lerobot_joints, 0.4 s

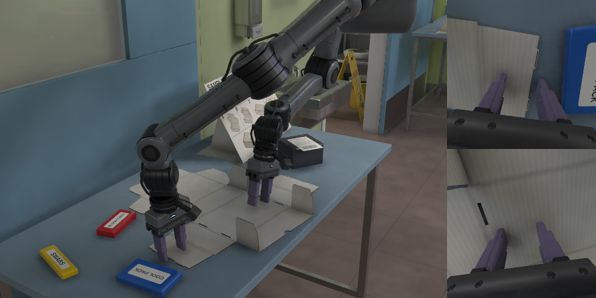R joints 7 2 -60 79 -14 -69 111, 288 111 870, 12 16 -98, 58 79 20, 48. L joints 52 34 -87 41 -57 -2 54, 493 387 869, -5 -7 -100, 65 76 -9, 48. Torso joints 658. Base. Camera 252 1482 1574, 9 -92 -37, -100 -9 -2
{"right_j1.pos": 6.8, "right_j2.pos": 1.6, "right_j3.pos": -60.3, "right_j4.pos": 78.6, "right_j5.pos": -13.8, "right_j6.pos": -68.7, "right_j7.pos": 110.8, "right_grip.pos": 51, "left_j1.pos": 52.4, "left_j2.pos": 34.1, "left_j3.pos": -86.8, "left_j4.pos": 40.9, "left_j5.pos": -57.5, "left_j6.pos": -2.0, "left_j7.pos": 53.6, "left_grip.pos": 51, "t1.pos": 658.3, "forward.pos": 0.0, "left.pos": 0.0, "turn_left.pos": 0.0}

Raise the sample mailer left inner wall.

{"right_j1.pos": 6.8, "right_j2.pos": 2.1, "right_j3.pos": -60.9, "right_j4.pos": 78.2, "right_j5.pos": -13.3, "right_j6.pos": -67.3, "right_j7.pos": 110.9, "right_grip.pos": 51, "left_j1.pos": 51.6, "left_j2.pos": 34.2, "left_j3.pos": -86.5, "left_j4.pos": 42.1, "left_j5.pos": -56.9, "left_j6.pos": -2.9, "left_j7.pos": 54.4, "left_grip.pos": 51, "t1.pos": 657.6, "forward.pos": 0.0, "left.pos": 0.0, "turn_left.pos": 0.0}
